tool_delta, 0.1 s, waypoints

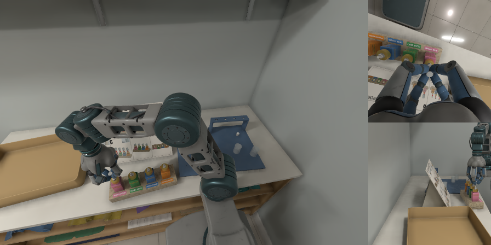R -290 553 279, 0 100 0, -96 0 28, 12, tips 0 -15 157, 15 0 157, 0 16 157, -15 0 157. Base. Camera 718, 0 70 72, 100 0 0

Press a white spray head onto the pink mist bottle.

R498500516500500500488t500507497i488500494m500486493r514500493 B500500500
